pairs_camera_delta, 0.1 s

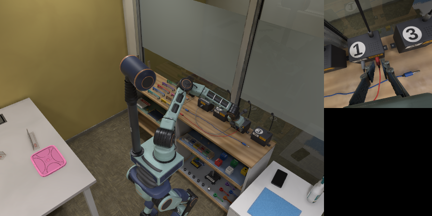R 564 148 1845, 37 47 80, 66 47 -58, 25. Base. Camera 1351, -1 -77 -63

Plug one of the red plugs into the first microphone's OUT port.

position x=+0 y=+0 z=+0 rotation rx=-0.1 ry=-0.1 rz=+0.0 grip=+6
